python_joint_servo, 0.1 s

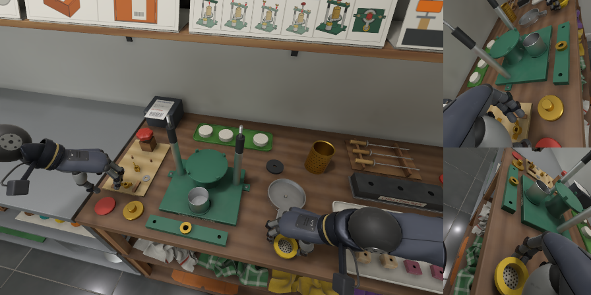R joints 72 65 -105 137 -131 40 -160, 333 -128 21, 0 0 -100, 43 90 0, 51, tips 15 13 124, 24 79 126, 6 78 125, -10 40 60, -21 40 54. L joints 82 91 -97 115 112 -48 -48, 404 351 87, -1 -1 -100, -51 86 0, 32, tips 14 -23 124, 24 -70 126, 6 -70 125, -10 -40 66, -21 -40 59. Torso joints 639. Base. Camera 129 9 571, 68 8 -73, 11 -99 0
right.servo_j([1.249, 1.127, -1.829, 2.391, -2.290, 0.693, -2.801])
right.gripper.move(0.051)
right.move_thumb(0.015, 0.013, 0.124)
right.move_index(0.024, 0.079, 0.126)
right.move_middle(0.006, 0.078, 0.125)
right.move_ring(-0.010, 0.040, 0.060)
right.move_little(-0.021, 0.040, 0.054)
left.servo_j([1.436, 1.594, -1.692, 2.006, 1.949, -0.846, -0.837])
left.gripper.move(0.032)
left.move_thumb(0.014, -0.023, 0.124)
left.move_index(0.024, -0.070, 0.126)
left.move_middle(0.006, -0.070, 0.125)
left.move_ring(-0.010, -0.040, 0.066)
left.move_little(-0.021, -0.040, 0.059)
torso.move(0.639)
base.move(0.000, 0.000, 0.000)

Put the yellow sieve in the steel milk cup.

right.servo_j([1.249, 1.127, -1.830, 2.390, -2.289, 0.693, -2.801])
right.gripper.move(0.036)
right.move_thumb(0.016, 0.024, 0.123)
right.move_index(0.024, 0.074, 0.125)
right.move_middle(0.006, 0.071, 0.124)
right.move_ring(-0.010, 0.040, 0.059)
right.move_little(-0.020, 0.040, 0.053)
left.servo_j([1.363, 1.625, -1.744, 1.977, 1.958, -0.741, -0.922])
left.move_thumb(0.014, -0.024, 0.124)
